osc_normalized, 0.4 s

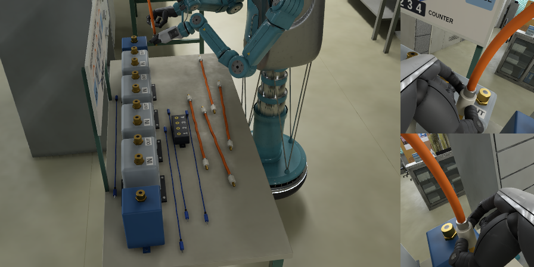R 563 -190 233, 60 59 -54, 71 -71 0, 7, tips 20 31 107, 20 61 108, 6 45 63. L 563 -21 253, 59 -59 -54, -71 -71 0, 6, tips 18 -32 106, 18 -62 108, 6 -45 63. Base. Camera 591 1816 1204, -10 -77 -63, -99 13 -1

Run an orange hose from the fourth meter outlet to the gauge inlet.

[0.425, 0.084, -0.003, -0.053, -0.097, 0.001, 1.00, 0.000, 0.000, 0.000, 0.000, 0.000, 0.000, 0.000, 0.000, 0.000, 0.426, -0.076, 0.010, 0.003, -0.072, 0.000, 1.00, 0.000, 0.000, 0.000, 0.000, 0.000, 0.000, 0.000, 0.000, 0.000, 0.001, -0.002, 0.000]
